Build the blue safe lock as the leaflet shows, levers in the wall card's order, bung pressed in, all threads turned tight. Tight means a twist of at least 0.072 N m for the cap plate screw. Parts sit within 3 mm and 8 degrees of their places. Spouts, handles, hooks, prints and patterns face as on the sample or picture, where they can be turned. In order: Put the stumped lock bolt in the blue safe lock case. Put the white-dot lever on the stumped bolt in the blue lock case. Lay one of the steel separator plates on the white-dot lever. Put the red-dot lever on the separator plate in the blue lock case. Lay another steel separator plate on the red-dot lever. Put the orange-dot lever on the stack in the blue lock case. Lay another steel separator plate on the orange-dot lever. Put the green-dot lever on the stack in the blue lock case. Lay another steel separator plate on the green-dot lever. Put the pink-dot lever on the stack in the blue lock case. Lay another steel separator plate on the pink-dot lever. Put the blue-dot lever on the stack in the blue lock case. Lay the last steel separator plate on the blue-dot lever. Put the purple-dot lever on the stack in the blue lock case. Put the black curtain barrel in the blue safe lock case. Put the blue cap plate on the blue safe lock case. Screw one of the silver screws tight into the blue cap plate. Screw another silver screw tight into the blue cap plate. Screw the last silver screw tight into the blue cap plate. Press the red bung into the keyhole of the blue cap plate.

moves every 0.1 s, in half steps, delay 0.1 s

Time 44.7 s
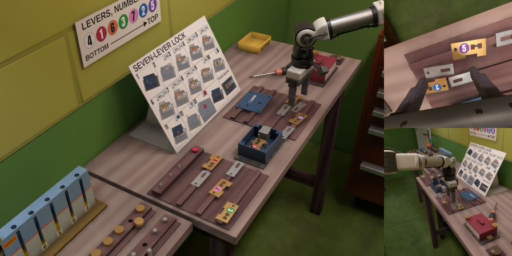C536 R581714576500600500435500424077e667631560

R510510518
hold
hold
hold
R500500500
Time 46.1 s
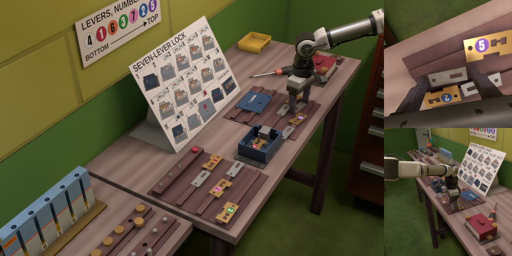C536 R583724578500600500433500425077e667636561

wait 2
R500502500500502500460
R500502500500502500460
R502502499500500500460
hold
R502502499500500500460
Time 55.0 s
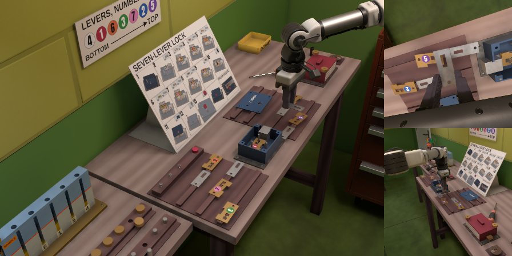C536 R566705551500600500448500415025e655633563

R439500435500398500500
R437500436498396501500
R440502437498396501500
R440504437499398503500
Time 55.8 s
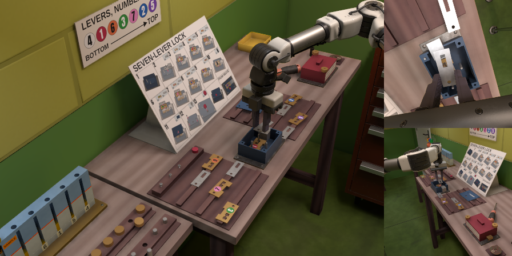C536 R540708522500600500580500441025e619642563

R485512486
R495504493498498501500
hold
hold
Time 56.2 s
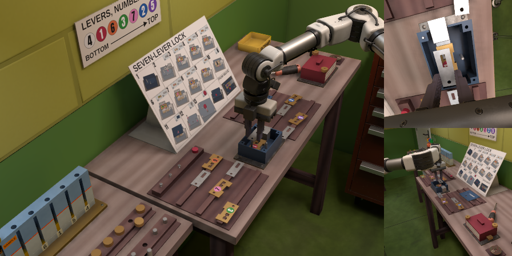C536 R537710519499600500584501446025e617643563

R501502502503500501500
R499506503
R498510501503500501500
R500512500
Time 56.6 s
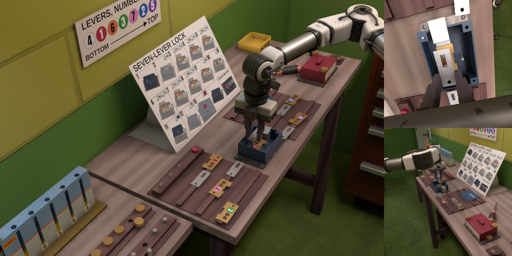C536 R537711520499600501584501446025e616643563

R502518499
R502520499
R500522500
R500522500
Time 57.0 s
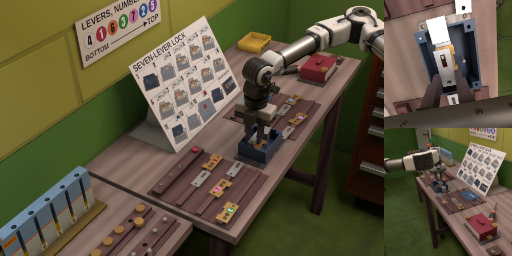C536 R537714520499600502584502446025e616644563

R500522500
R500522500
R500516500
R500508500
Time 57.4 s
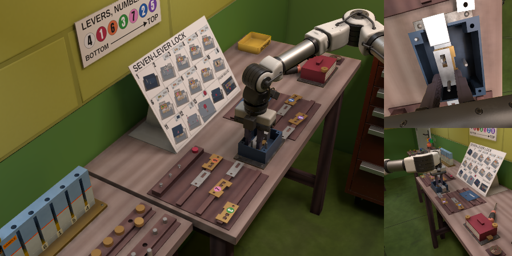C536 R537719520499600502584502446025e616646563

hold
hold
R500500500500500500510
R500500500500500500505
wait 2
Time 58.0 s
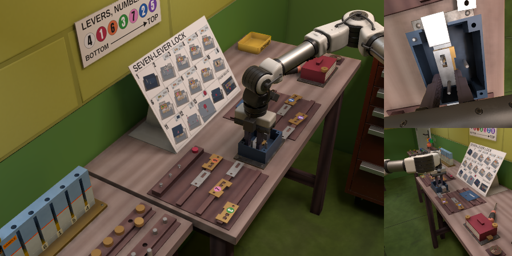C536 R537720520499600502584502446025e616647563

hold
hold
hold
hold
R500490500
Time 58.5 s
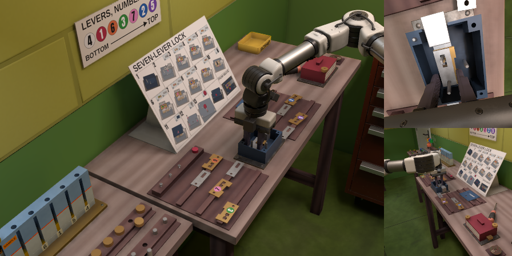C536 R537720520499600502584502446030e616647563

R500476500
R500460500
R494450499
R469448490
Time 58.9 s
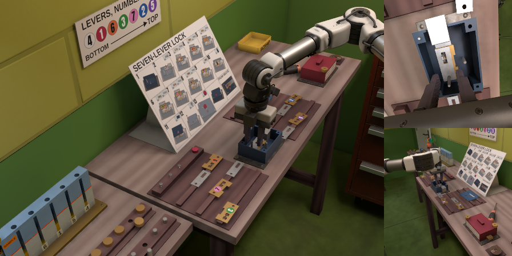C536 R537712519499600502584502446030e616643563

R438456480
R416478473499500498500
R408500471
R412520470499500498500
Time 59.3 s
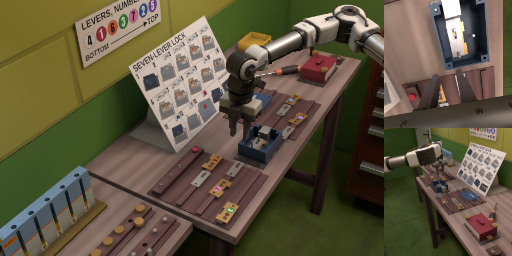C536 R524706515500600501584501446030e606641559

R421532474
R442534482
R463528489
R484516494
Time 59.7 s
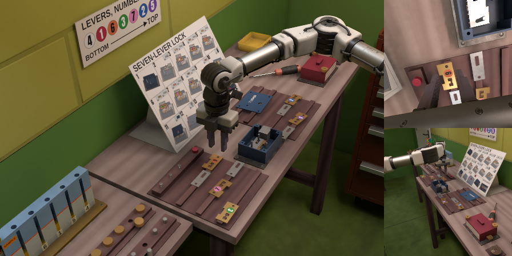C536 R508713510500600501584500446030e589646550

hold
hold
hold
R500510500498500501514
R498520501
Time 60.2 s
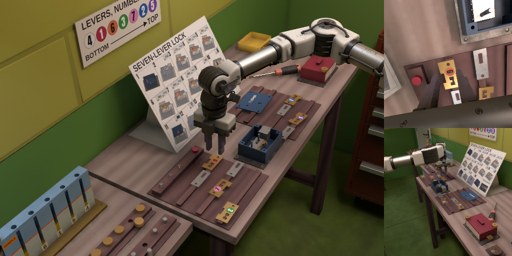C536 R508714509500600500584500446030e589647550

R498528501
R500530500
R502528499
R502520499
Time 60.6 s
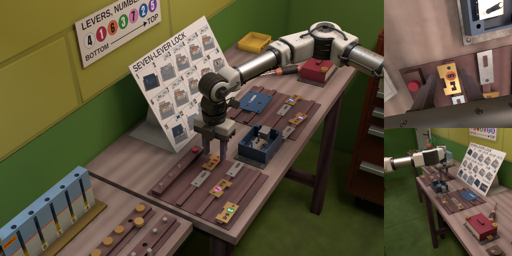C536 R508719509500600500584500446044e589649550

R500512500
R500508500
hold
hold
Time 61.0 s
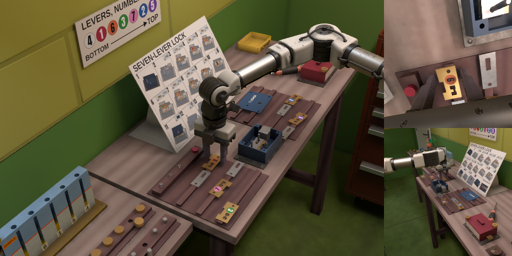C536 R508722509500600500584500446044e588651550

hold
R500500500500500500460
R500500500500500500460
R500500500500500500460
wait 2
R500500500500500500466
hold
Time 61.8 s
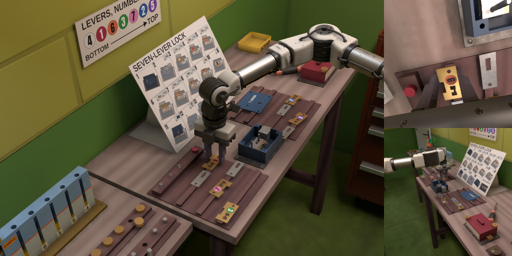C536 R508722509500600500584500446033e588651550

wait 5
R500480500
R500458500500504500500
R504444502502530499500
R511446505502562499500e511476505
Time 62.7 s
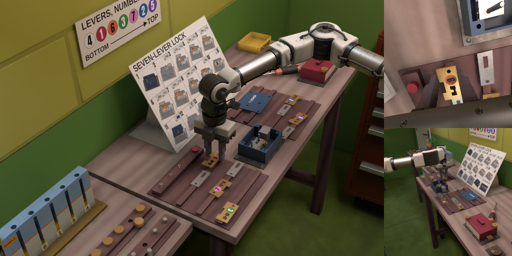C536 R508718509499600500584501445033e589649550

R519456506500586500500e518474509
R524470508499600498500e522476511
R529480507501604497500
R531484510502606499500
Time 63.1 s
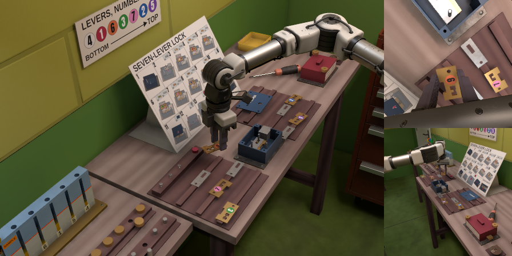C536 R512708511500600500532500405033e593642552

R536490510502606499500
R537494511500606500500
R537498511500606500500
R537500511501606497500
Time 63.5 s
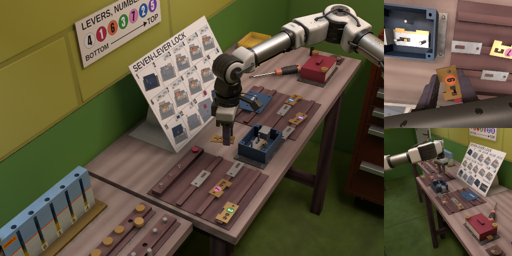C536 R519706513500600500458500409033e600637555

R536502510501606497500
R536502510502606499500
R537504511500606500500
R537504511500606500500e534482508
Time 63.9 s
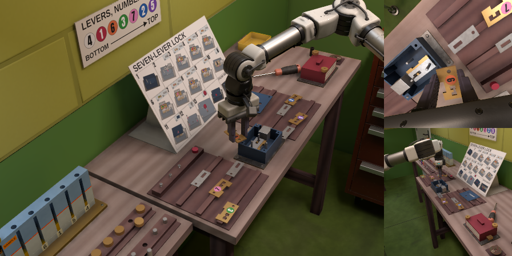C536 R527707515500600500407500464033e607631557

R536506510499606498500e532484507
R534508511501602497500e529480504
R534510511501582497500
R533512509502558499500
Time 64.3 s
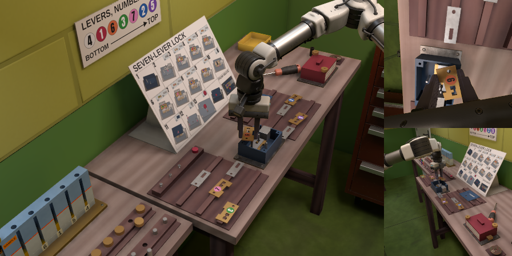C536 R534708518500600500407500536033e613628558

R522506507500530500500
R508502502500510500500
R500500500
hold
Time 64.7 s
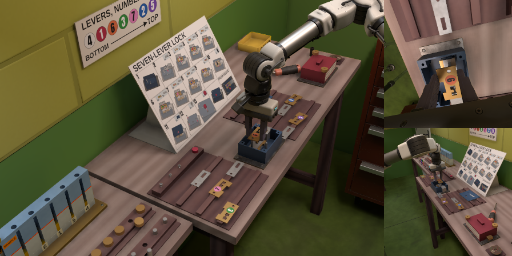C536 R538710519500600500415500553033e616626558

R500500500500500500500
R500502500
R500506500
R500510500
R500514500
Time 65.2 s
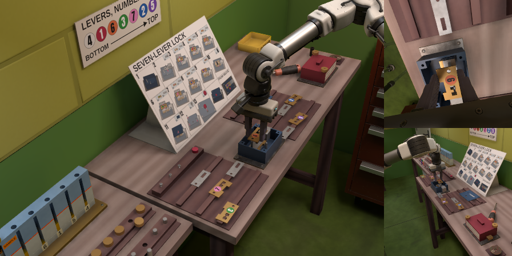C536 R538711519500600500415500553033e616627559

R500522500
R500528500
R502532499
R502530499
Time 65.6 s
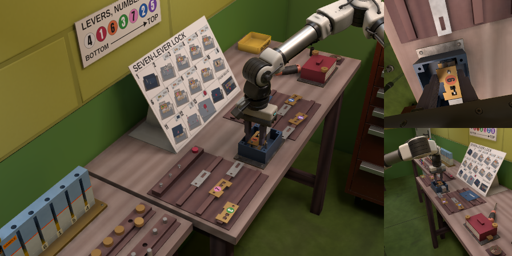C536 R538715519500600500416500554033e614629559

R502522499
R502512499
hold
hold
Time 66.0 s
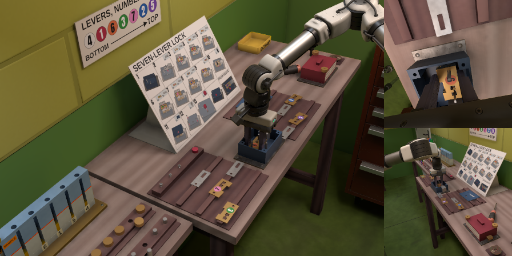C536 R538719519500600500416500553033e614631559

R500500500500500500500
hold
hold
hold
R500500500500500500510
R500500500500500500505
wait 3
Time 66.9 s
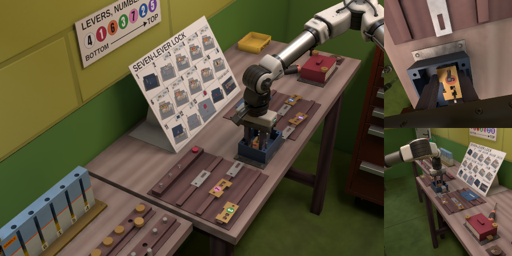C536 R538719519500600500415500553038e614631559

hold
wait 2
R500468500
R497436495499500498500
R474430479
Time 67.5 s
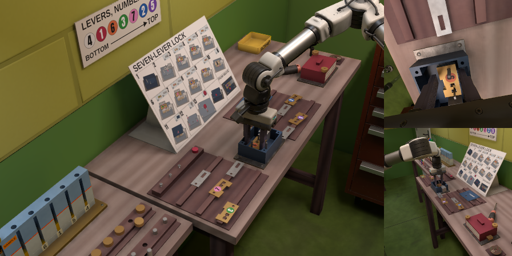C536 R538715519500600500416500554038e614630559

R447446461
R427470446
R418488440
R416498437
